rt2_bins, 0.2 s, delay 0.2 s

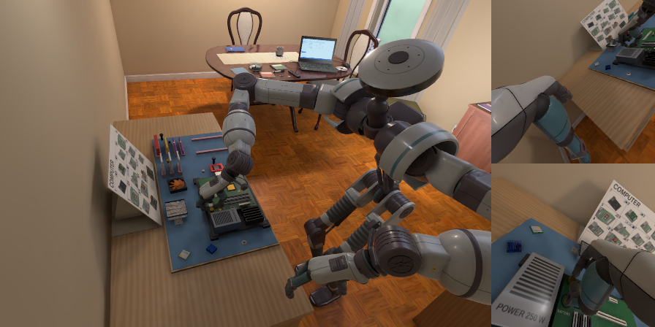R 723 -94 53, 0 1 -100, 99 -11 0, 3, tips 23 40 133, 27 73 135, 9 54 87. L 557 415 237, -1 1 -100, -94 34 1, 119, tips 22 14 152, 30 -130 154, 6 -130 154. Base. Camera 918 674 949, -31 -72 -63, -94 33 9

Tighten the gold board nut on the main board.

0 128 128 128 129 128 110 254 129 129 127 129 127 127 128 128 128 128 128 128 128 128 128 0 128 128 128 128 128 128 128 128 128 128 128 128
